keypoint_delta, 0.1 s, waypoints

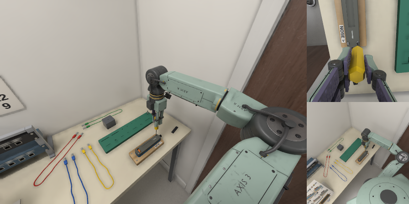R 15 412 428, 0 100 0, -60 0 80, 20. Base. Camera 567, 0 57 82, 100 0 0

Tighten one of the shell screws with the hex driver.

R500500501484501512518501486 B500500499
